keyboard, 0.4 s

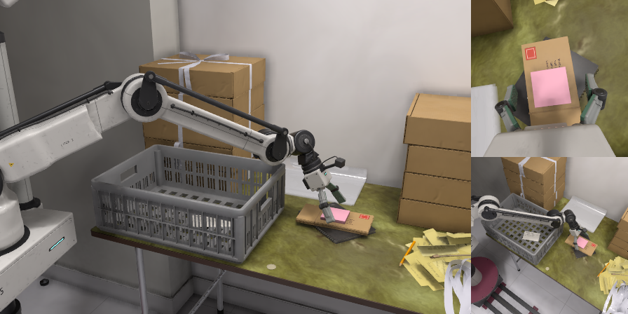R 311 698 1328, 48 85 -22, -42 0 -91, 126. Base. Camera 741, 0 36 93, 100 1 0

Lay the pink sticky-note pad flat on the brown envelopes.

> a7 r47 w3
